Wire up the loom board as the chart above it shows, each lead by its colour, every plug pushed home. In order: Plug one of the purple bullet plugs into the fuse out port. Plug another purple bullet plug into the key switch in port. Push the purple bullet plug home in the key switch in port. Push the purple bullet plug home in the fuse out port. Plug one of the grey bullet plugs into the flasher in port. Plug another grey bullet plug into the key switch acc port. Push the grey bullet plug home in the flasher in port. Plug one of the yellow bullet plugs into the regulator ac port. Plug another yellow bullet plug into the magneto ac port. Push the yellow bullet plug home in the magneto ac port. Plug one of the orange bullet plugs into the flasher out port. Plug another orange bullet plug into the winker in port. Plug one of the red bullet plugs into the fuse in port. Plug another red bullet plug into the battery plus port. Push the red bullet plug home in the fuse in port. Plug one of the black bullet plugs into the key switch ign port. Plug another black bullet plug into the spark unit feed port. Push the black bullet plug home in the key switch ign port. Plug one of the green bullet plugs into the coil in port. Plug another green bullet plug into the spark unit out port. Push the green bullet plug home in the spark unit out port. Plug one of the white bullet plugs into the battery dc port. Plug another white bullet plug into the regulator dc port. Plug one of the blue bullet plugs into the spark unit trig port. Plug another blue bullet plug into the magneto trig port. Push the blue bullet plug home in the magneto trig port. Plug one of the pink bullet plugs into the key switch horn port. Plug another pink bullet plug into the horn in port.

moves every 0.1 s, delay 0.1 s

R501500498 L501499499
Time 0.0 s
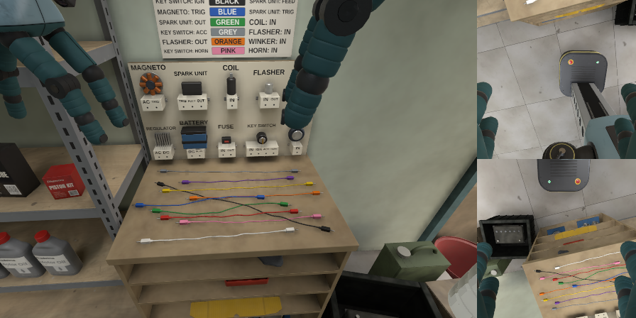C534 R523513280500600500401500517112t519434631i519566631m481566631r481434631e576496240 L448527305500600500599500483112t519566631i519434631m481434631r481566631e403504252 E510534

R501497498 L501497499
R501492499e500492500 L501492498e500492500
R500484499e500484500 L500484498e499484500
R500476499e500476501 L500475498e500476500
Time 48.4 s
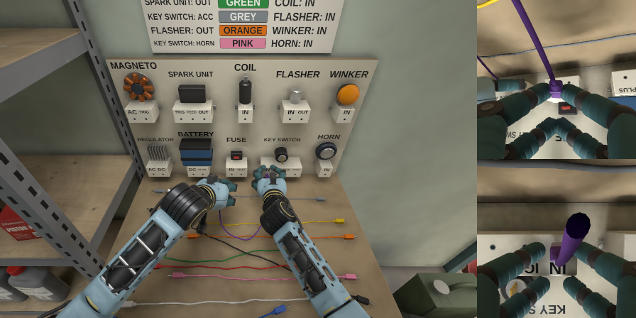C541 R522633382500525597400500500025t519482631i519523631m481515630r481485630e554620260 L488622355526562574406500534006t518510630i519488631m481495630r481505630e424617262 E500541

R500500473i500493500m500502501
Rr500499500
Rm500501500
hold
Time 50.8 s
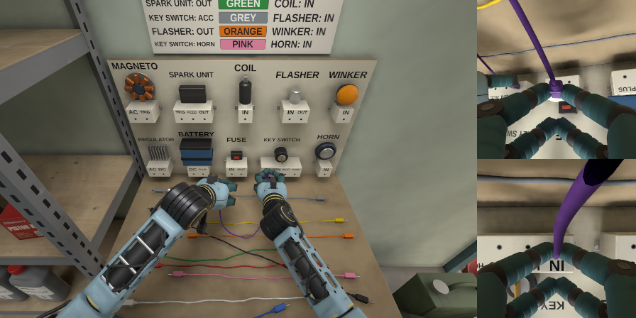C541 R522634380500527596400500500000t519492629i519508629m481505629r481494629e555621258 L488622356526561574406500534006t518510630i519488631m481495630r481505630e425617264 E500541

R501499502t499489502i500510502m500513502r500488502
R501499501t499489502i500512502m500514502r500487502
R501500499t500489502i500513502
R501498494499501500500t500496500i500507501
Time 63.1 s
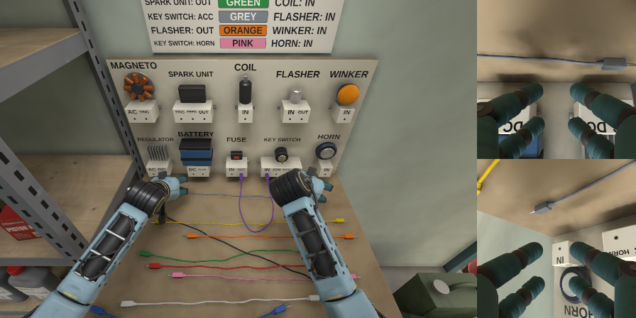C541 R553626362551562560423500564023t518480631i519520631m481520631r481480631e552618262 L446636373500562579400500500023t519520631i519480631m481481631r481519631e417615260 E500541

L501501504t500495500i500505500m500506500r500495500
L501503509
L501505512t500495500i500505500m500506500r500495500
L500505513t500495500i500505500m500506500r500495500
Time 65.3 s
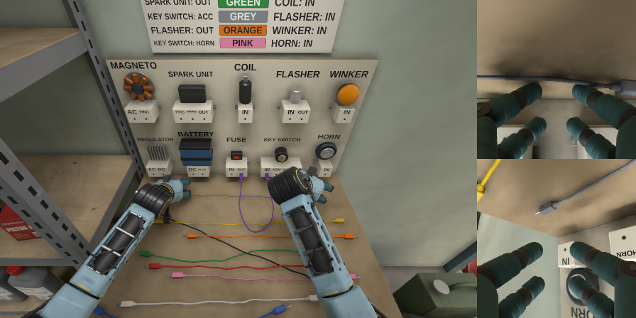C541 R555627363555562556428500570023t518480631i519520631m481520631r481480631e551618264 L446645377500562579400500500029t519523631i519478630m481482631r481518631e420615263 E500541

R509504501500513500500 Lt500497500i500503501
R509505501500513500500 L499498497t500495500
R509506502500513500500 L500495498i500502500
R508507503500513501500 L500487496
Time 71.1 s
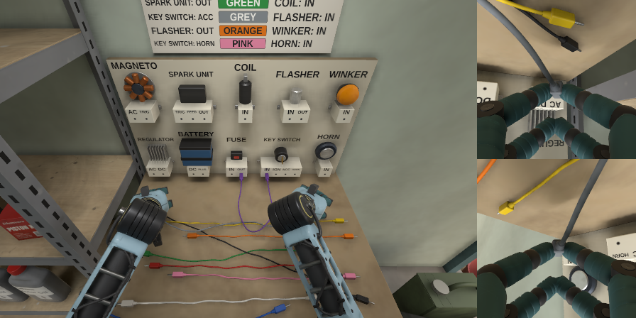C541 R548626349547559566419499558005t519492629i519513630m481504631r481495630e554623252 L440626348476562575404500470005t519510629i519489630m481494630r481503630e423622246 E500541

R422498513501465499500 L558493487500536500500
R420499517502465499500 L561494492500536500500
R426500516502468499500 L558495494500534499500
R439499512502474500500 L547496494500528499500
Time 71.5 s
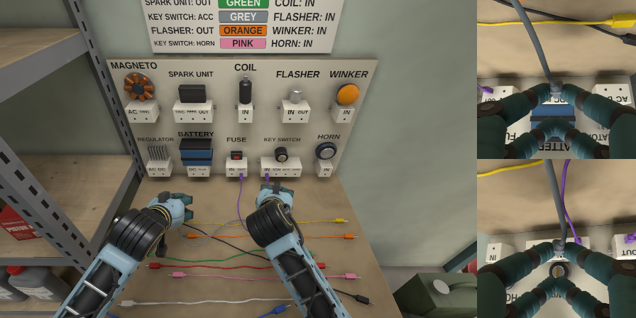C541 R521625353517557581402500521004t519492629i519513630m481504631r481495630e554623251 L461623343510562578401499513005t519510629i519489630m481494630r481503630e416621243 E500541

R458499508501482500500 L532497496500519499500
R478499504 L517498497
L508499499
Rt499529481i500456464m500458460r500539463 L503500499500502500500t500472482i500542464m500540462r500460461
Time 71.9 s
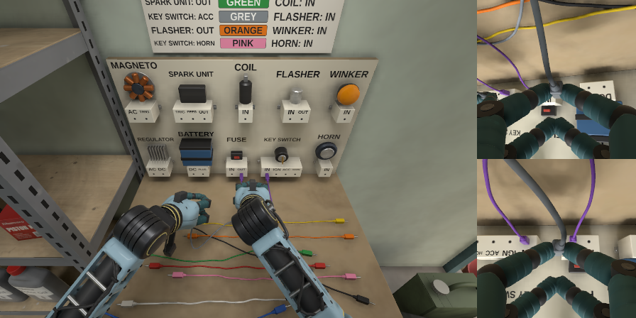C541 R506625356502556583400501501004t519492629i519513630m481504631r481495630e552621255 L472622342526562574406500533005t519510629i519489630m481494630r481503630e414619246 E500541

R500499499500499501500t499524486i501461472m500463469r500534472 Lt500477486i500537473m500535471r500464470
Rt499519490i501468479m500469477r500528479 Lt500482490i500530480m500529479r500471478
Rt500515493i501474485m500475483r500523485 Lt500486494i500525486m500524485r500476484
Ri501474485
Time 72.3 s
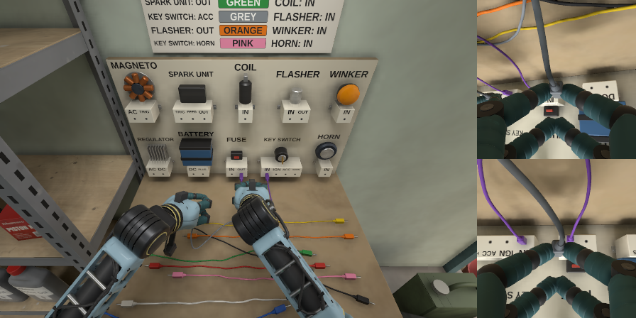C541 R506625356500556583400500500005t518491630i519513630m481504631r481495630e552621256 L472623342527562574406500534005t519511629i519489630m481494630r481503630e414619247 E500541

hold
hold
L501499499
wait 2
B500497500
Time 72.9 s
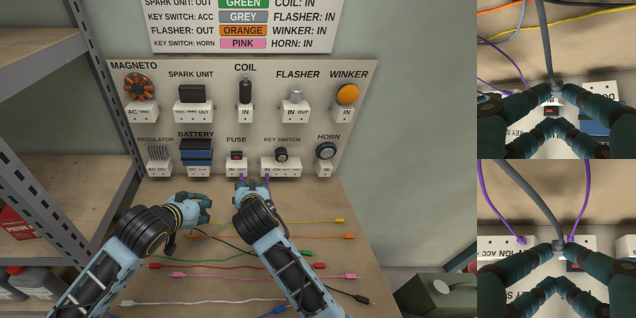C541 R506625356500556583400500500006t518491630i519513630m481504631r481494630e552621256 L472622342527562574406500534006t519511630i519489630m481494630r481504630e414619247 E500541

L501500500 B500486500
B499470500
B499455500
B499448501
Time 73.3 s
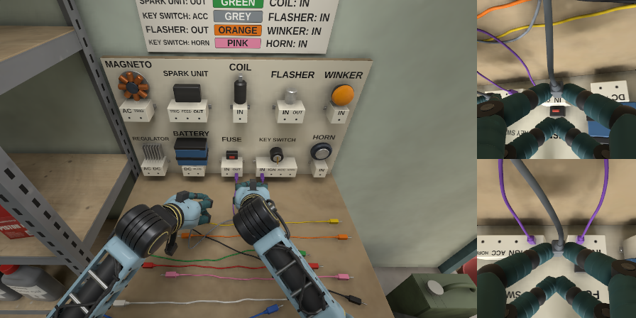C541 R508625356501556583400501500006t518491630i519513630m481504631r481494630e552621255 L474623343528562574406501535006t519511630i519489630m481494630r481504630e414619247 E500541

B499447501
B498453500
B499465500
B499482500
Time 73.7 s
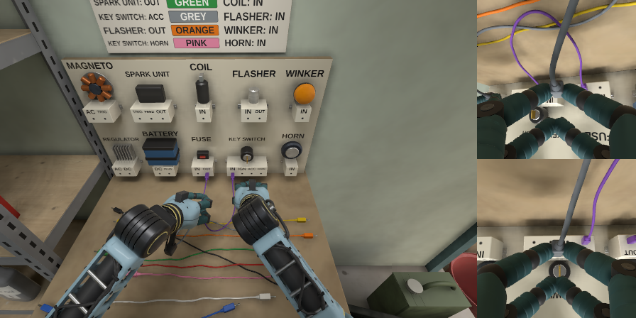C541 R505625356500556583400499500006t518491630i519513630m481504631r481494630e548621256 L472623343527562574406500534006t519511630i519489630m481494630r481504630e410619247 E500541

hold
L495500499
hold
hold
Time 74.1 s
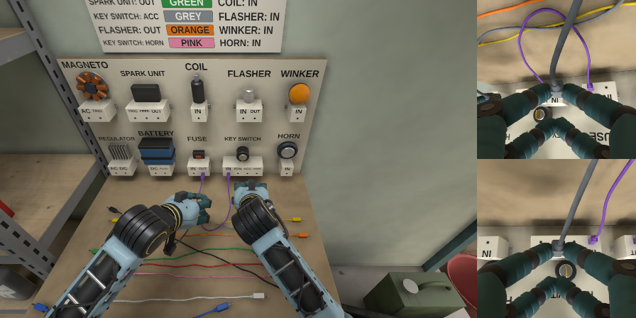C541 R506625356500556583400500500006t518491630i519513630m481504631r481494630e553621256 L472623343527562574406500534006t519511630i519489630m481494630r481504630e414619247 E500541

hold
hold
hold
hold
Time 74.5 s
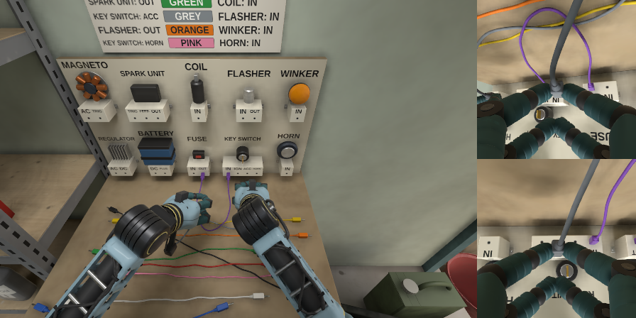C541 R506625356500556583400500500006t518491630i519513630m481504631r481494630e552621256 L472623343527562574406500534006t519511630i519489630m481494630r481504630e414619247 E500541

R500505507 L500499506
R500512517 L500499514
R499520529 L499499525
R498524535t500520489i500469480m500470478r500528480 L498499531
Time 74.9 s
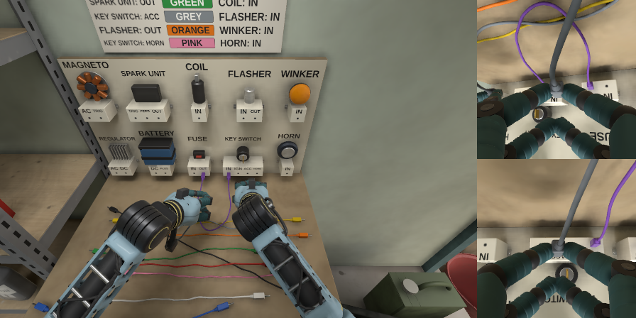C541 R506628360500556583400500500006t518491630i519513630m481504631r481494630e552621257 L472622346527562574406500534006t519511630i519489630m481494630r481504630e414619249 E500541

R498522532t500523487i500464476m500466473r500533475 L499499529
R499517524t500526484i500460470m500462467r500536469 L499499521t500480490i500529482m500529480r500471479
R500509513t501529481i500457465m500459462r500540464 L500499511t500477487i500534477m500533475r500466474
R500504505t501532477i500455459m500457455r500542458 Li500533477r500467474
